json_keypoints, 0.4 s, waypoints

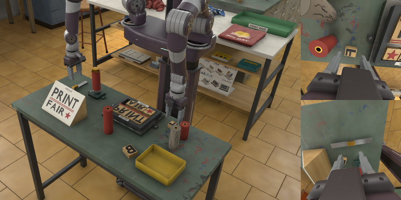R 325 -372 101, -1 1 -100, -100 -5 1, 49. L 251 218 63, 1 0 -100, -10 -100 0, 60. Base. Camera 1273 763 937, -69 -46 -56, -59 81 5
{"right": {"points": [326.0, -374.0, 220.6, 359.3, -370.6, 100.3, 290.6, -374.1, 100.9]}, "left": {"points": [250.0, 217.9, 182.8, 247.4, 178.5, 62.6, 255.2, 258.0, 62.9]}, "base": [0.0, 0.0, 0.000]}

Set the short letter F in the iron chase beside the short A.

{"right": {"points": [322.1, -381.6, 187.0, 355.5, -380.1, 66.7, 286.7, -381.6, 67.3]}, "left": {"points": [250.6, 218.9, 182.2, 247.9, 179.5, 62.1, 255.7, 258.9, 62.4]}, "base": [0.2, -0.1, 0.000]}
